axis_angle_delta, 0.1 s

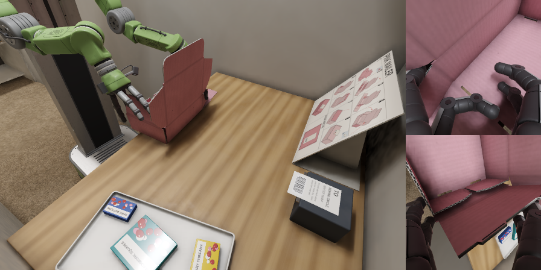R 581 -78 892, 53 6 -84, 85 -4 53, 126, tips 18 -77 145, 18 75 146, -18 74 146, -18 -74 147. L 607 160 837, 68 -40 -61, -62 -77 -18, 86, tips 18 37 140, 18 -65 146, -18 22 98, -18 49 145. Base. Camera 1096 -363 1318, -46 57 -68, 76 64 3

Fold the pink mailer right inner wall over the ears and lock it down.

right position: 0.5 0.9 -0.1; rotation: 0.02 0.14 0.99 5.8; gripper: 12.2; thumb: 0.0 0.5 0.2; index: 0.0 -0.1 0.1; middle: 0.0 0.0 0.0; ring: 0.0 0.0 -0.1
left position: -0.6 0.0 -1.9; rotation: 0.93 0.22 -0.29 1.8; gripper: 8.3; thumb: 0.0 0.0 0.0; index: 0.0 0.3 0.1; middle: 0.0 0.0 0.0; ring: 0.0 1.3 0.0
base: 0.0 0.0 0.0
